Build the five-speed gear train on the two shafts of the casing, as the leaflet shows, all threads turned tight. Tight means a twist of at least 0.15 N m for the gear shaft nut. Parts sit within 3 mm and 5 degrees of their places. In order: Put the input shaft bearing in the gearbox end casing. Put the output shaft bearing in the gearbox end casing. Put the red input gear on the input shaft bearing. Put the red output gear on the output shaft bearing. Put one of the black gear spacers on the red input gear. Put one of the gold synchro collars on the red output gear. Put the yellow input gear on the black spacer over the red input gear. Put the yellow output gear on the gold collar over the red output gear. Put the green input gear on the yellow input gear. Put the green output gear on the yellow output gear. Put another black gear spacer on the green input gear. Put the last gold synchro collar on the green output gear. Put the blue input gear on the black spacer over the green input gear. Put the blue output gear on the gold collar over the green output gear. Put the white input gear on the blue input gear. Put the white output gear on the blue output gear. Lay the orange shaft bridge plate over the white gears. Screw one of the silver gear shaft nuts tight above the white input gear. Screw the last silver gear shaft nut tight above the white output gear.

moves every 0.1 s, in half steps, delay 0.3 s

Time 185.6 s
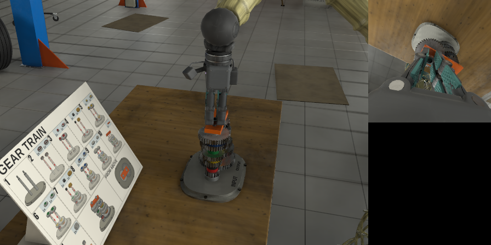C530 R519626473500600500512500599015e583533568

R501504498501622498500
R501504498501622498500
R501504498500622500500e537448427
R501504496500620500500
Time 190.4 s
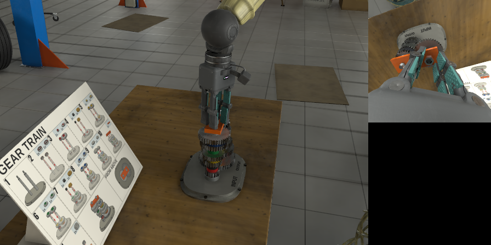C530 R519626473500600500435500424029e600508537

R502500499500384500500e461556566
R502500499500384500500
R500500500500386500500e466558554
R500500500501384502500
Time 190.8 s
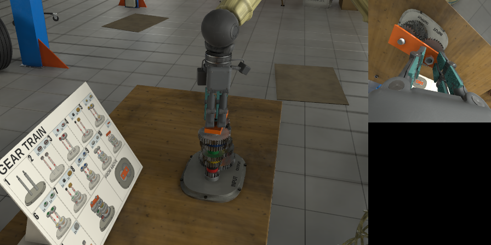C530 R519626473500600500516500401029e592518554

R500500500501386502500e469556543
R500500500500388500500
R500502500500390500500e472552533
R500502500500390500500
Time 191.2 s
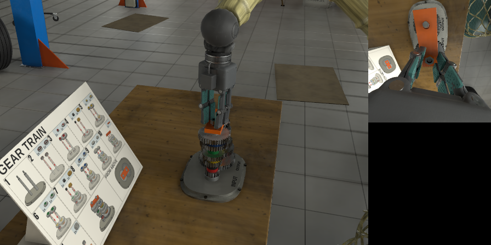C530 R519626473500600500586500448029e585530566

R502500499501390502500e478550525
R502500499501388502500
R500500500500392500500e479548521
R500500500500394500500
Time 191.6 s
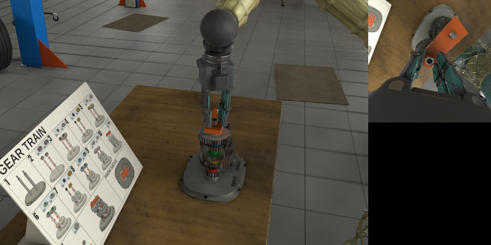C530 R519626473500600500596500528029e579541573

R500502500500426500500
R500500500500468500500
hold
hold
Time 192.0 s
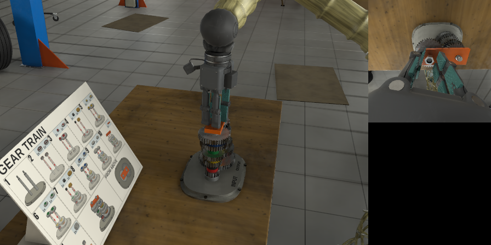C530 R519626473500600500548500588029e574551578

R499500498500502500478
Re498504501
R502500499
hold
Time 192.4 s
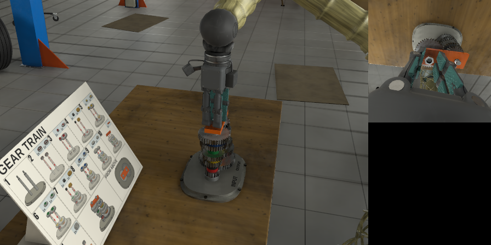C530 R519626473500600500542500591029e574552578

hold
R500500500500530500500
R502500499500574500500e512472490
R502500499500602500500
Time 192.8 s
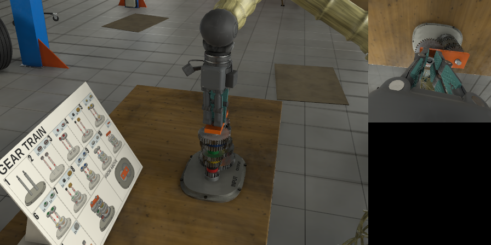C530 R519626472500600500542500591015e574552578

R502500499499610498500e519456480
R502500499499612498500e520456477
R502500499501612498500
R502500499501612498500e522450469
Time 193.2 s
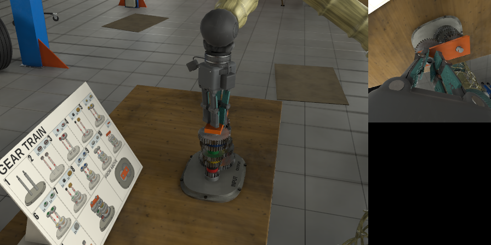C530 R519626473500600500584500554015e576547576

R501500498501612498500
R501500498499612498500e525450464
R501500498499614498500
R501500498499612498500e528448454
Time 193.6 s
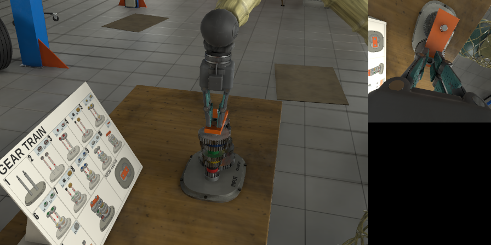C530 R519626473500600500597500474015e581537571

R501500498499612498500e530450452
R501500498499612498500
R501500498501612498500e532450438
R501500498501612498500
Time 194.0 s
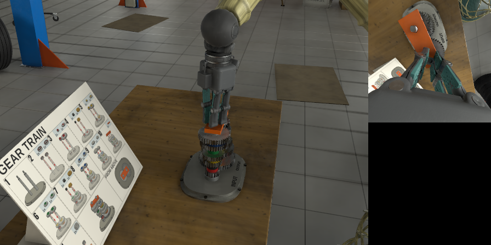C530 R519626473500600500545500411015e587525562

R501500496499612498500e534454430
R501500496500612500500
R501500496500612500500e536458418
R501500496500610500500
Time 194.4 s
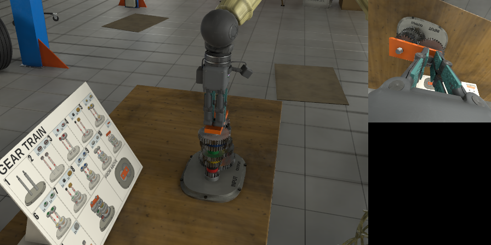C530 R519626473500600500464500407015e594514550

R501502496499612498500e537470412
R501502496499612498500
R501502496499610498500e535480406
R501502496500612500500e534484402
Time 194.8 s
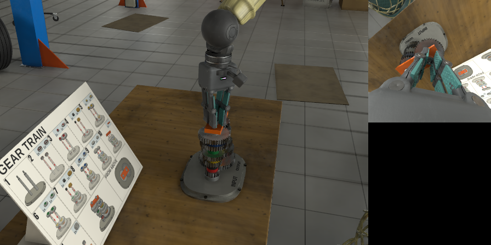C530 R519626473500600500406500465015e602505533

R501502496502612499500
R501502496500582500500
R501502496500538500500
hold
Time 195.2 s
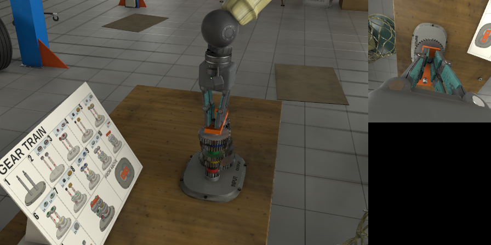C530 R519626473500600500411500546015e610501513

hold
R501502496500498500514
hold
hold
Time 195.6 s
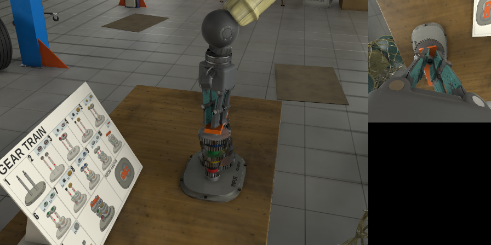C530 R519626473500600500427500569015e614500502

hold
R500500500500488500500e493502519
R500500500500446500500
R500500500500404500500e469506586
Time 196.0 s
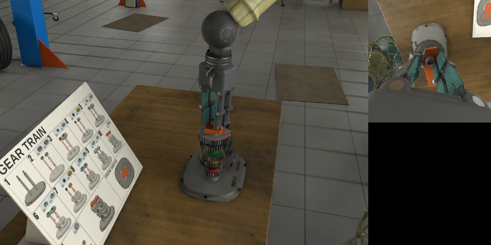C530 R519626472500600500427500568029e614500502

R501498502500386500500
R501498502500384500500e461518603
R502500499500384500500
R500500500501382502500e458532598
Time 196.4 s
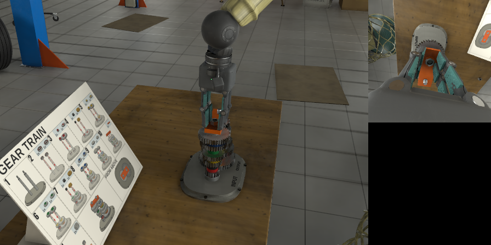C530 R519626472500600500403500526029e610501512

R500500500501384502500
R500500500500386500500e459544587
R500500500500384500500
R498500501500384500500e460550576
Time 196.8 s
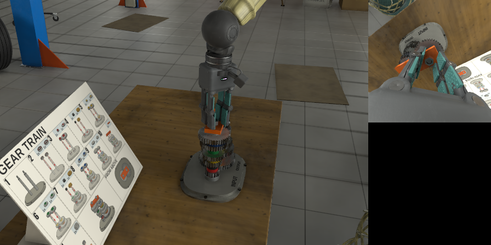C530 R519626473500600500418500443029e602506533

R500500500500384500500e461554572
R500500500500384500500e463556565
R500500500501384502500e465556558
R500500500501386502500
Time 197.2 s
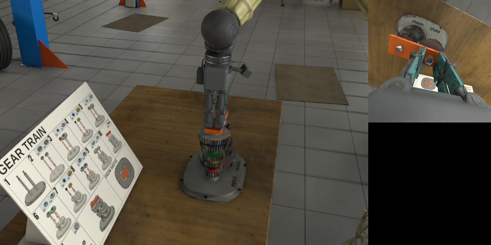C530 R519626473500600500491500400029e593515551

R502500499500384500500e466556548
R502500499500384500500
R500502500500384500500e472556539
R502502499501386502500
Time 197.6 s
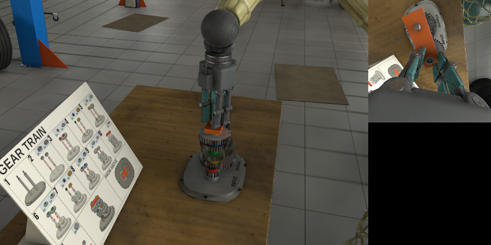C530 R519626473500600500570500429029e586527564

R500500500501390502500e475552530
R500500500500390500500
R500502500500390500500e478550523
R499500498500390500500
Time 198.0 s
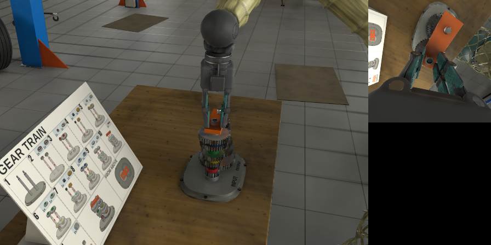C530 R519626473500600500600500506029e580539572

R502500499501390502500e480546518
R502500499501392502500
R500502500500422500500
R500500500500464500500e493518504
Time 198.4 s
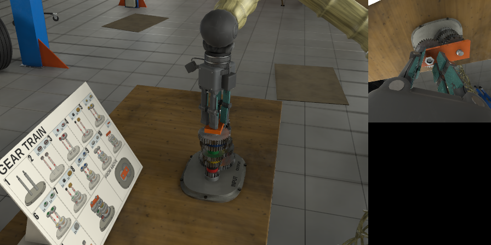C530 R519626473500600500563500578029e575549577

hold
hold
R500500500500502500478
hold
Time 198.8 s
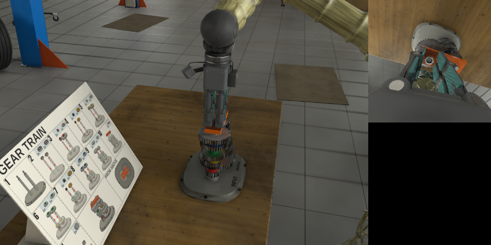C530 R519626473500600500521500598029e573555580

hold
hold
hold
R500500500500528500500
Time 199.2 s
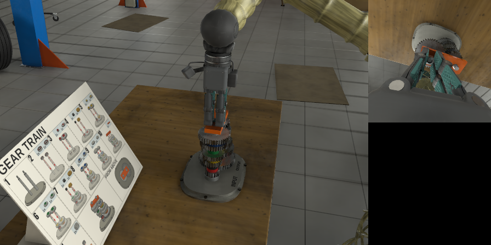C530 R519626472500600500522500598015e572556580

R500500500499570498500e509474489
R502500499499598498500
R502500499499610498500e518456482
R502500499502612499500e517458480
R502500499501612498500
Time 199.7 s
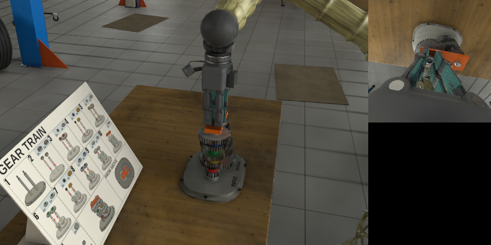C530 R519626472500600500544500590015e574553579

R500500500499610498500e522452475
R502500499499610498500
R502500499501612498500e524450468
R501500498501612498500
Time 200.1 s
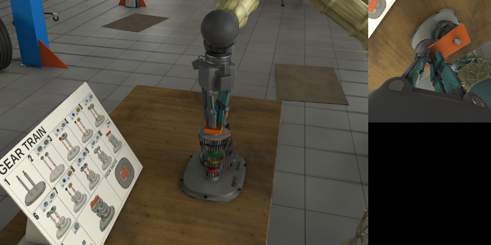C530 R519626473500600500596500528015e578543575

R501500498499612498500e526450461
R501500498499612498500
R501500498499614498500e530446452
R501500498499616498500e530448447
